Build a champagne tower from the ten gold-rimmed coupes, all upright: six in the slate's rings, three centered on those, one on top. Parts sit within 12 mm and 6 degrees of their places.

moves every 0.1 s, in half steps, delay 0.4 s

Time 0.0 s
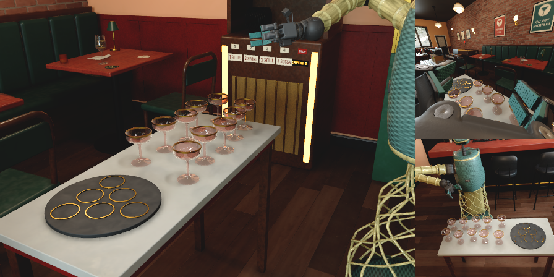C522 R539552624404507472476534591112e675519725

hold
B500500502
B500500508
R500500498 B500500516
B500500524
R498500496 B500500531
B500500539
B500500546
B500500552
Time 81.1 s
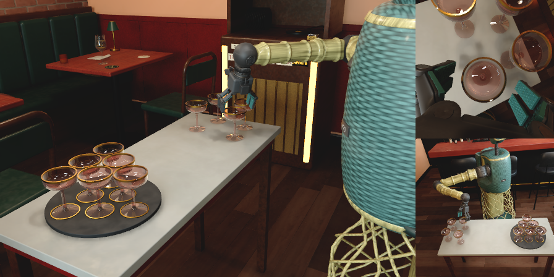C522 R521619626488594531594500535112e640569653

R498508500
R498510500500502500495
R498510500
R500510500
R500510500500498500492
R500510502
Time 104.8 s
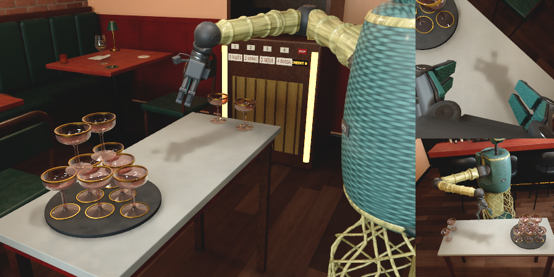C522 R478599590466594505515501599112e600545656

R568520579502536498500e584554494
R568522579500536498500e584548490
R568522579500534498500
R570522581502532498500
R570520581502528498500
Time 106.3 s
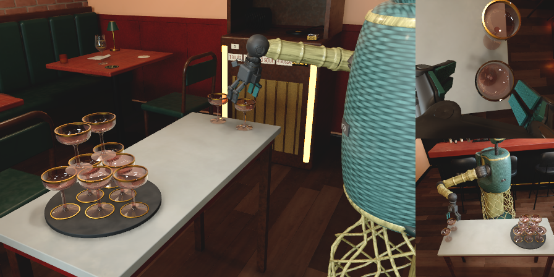C522 R533618653478594525575500566112e664586642

hold
hold
hold
hold
R498498498
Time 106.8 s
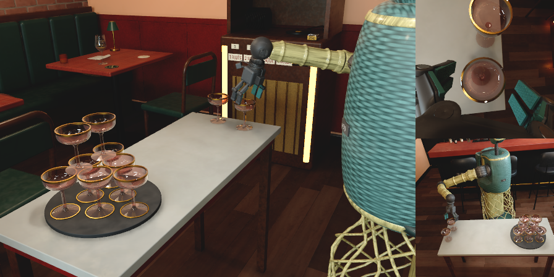C522 R534619655478594525575500566112e665586641

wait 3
R500500498
R498506498
R496510498500500500495
R498510500
R498510500
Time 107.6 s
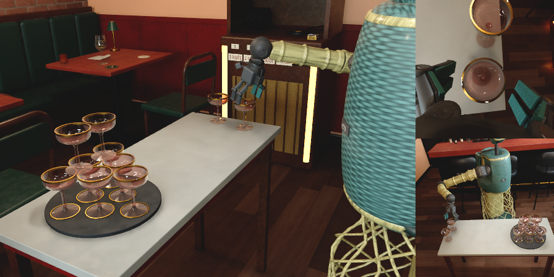C522 R534619654478594525575500566112e665586641

R498510500
R498510500500500500492
R500510500
R500510500
R498510500
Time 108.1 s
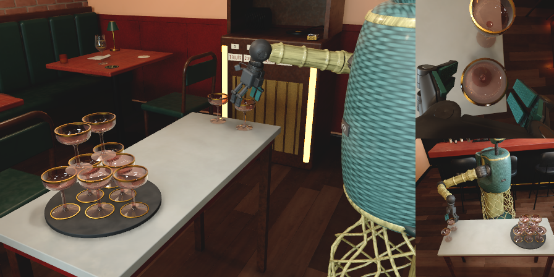C522 R533622655478594525575500566107e664586641

hold
hold
R502498498500500500487
hold
hold
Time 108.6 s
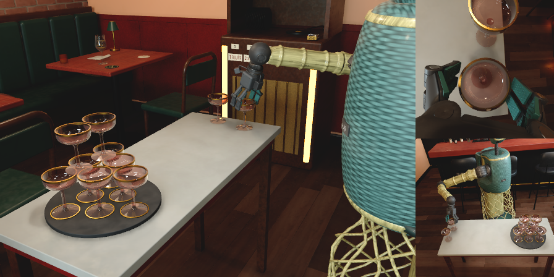C522 R533625655478594525575500566099e664586641

hold
hold
R500500500500500500496
hold
hold
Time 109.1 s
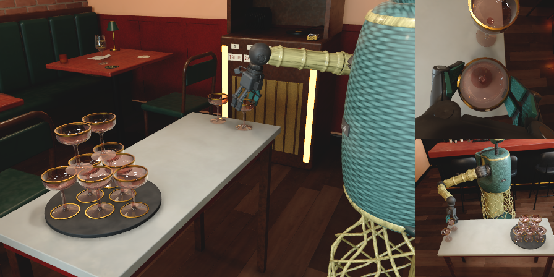C522 R533625655478594525575500566088e665586641

R500488498
R498476496
R489468483
R480464465
R465462442
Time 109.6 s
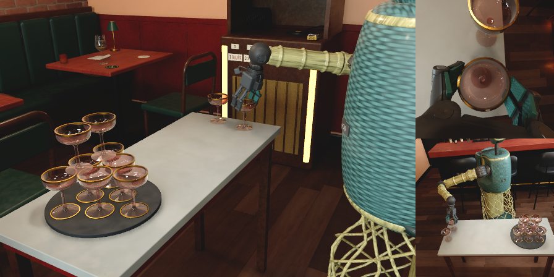C522 R533623655478594525575500566088e665586641

R454462420
R447464409500498500500
R445466405
R443468403500496500500
R443472403500494500500
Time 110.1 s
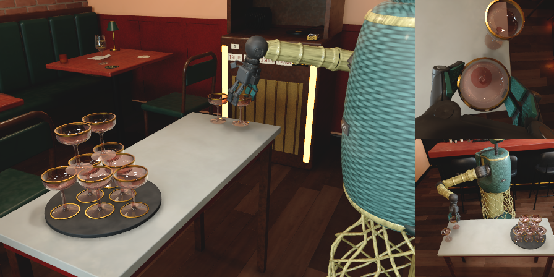C522 R526615644478594525575500566088e655581646

R443474405498492500500
R443476407498490500500
R443476407498488502500
R443476407498488502500
R445478409498490500500
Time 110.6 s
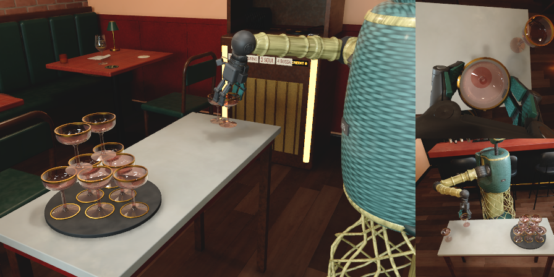C522 R511608618477594525572499569088e631567655

R443476405500490500500
R441474403500490500500
R443474403498488500500
R443476405498488500500e391436473
R443478407498490502500
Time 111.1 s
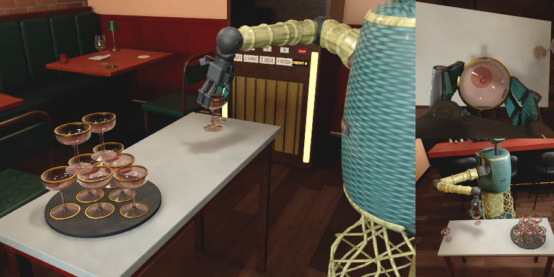C522 R496602592475594522565499576088e602547656

R443478405500490502500
R443476403500488502500
R443476403498488500500
R441476405498490500500e403458445
R443478407500490500500
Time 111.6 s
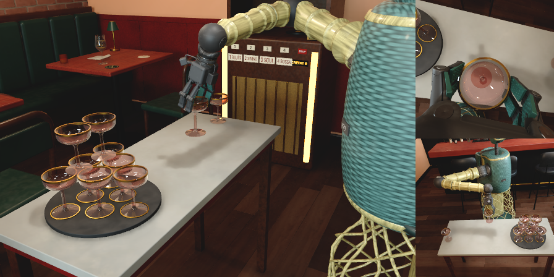C522 R480596567473594520558500582088e572528648

R443478407500492502500
R441478405498492502500
R441480405
R439482407500496500500e418476424
R437482407500496502500
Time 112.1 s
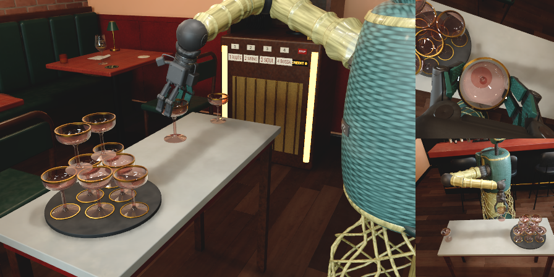C522 R463589538471594517549500587088e544515631

R437486409
R438488413
R440494421
R445500433
R449506450e457512450
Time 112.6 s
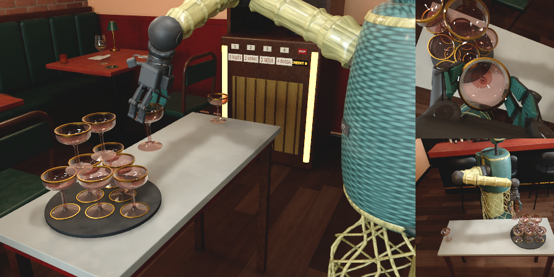C522 R448586515471594516547499588088e522508609

R456510466e466516462
R465516482
R478516493
R490508501
hold
